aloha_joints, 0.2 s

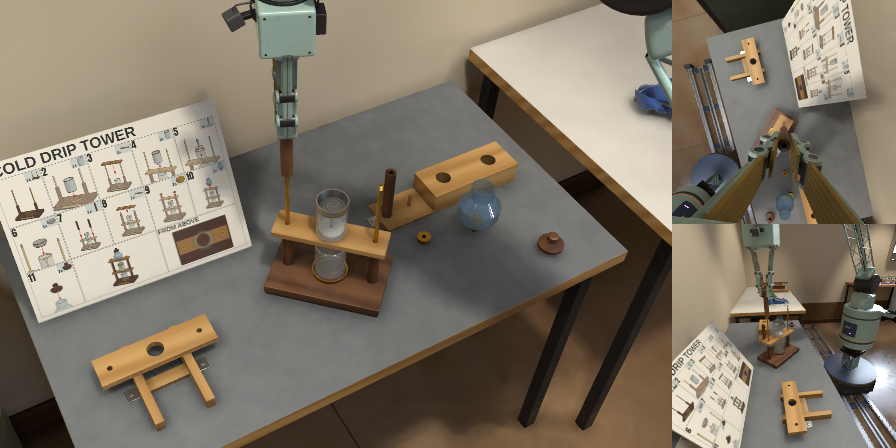R joints -3 36 73 0 71 -38, 909 45 380, 0 0 -100, 65 -76 0, 19. Torso joints 27. Base. Camera 300 893 1275, 35 -58 -74, -84 -54 3
[-0.050, 0.635, 1.272, 0.002, 1.235, -0.659, 0.11, 0.027, 0.000, 0.000, 0.000]

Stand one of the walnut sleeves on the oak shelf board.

[-0.050, 0.641, 1.291, 0.002, 1.212, -0.659, 0.00, 0.027, 0.000, 0.000, 0.000]
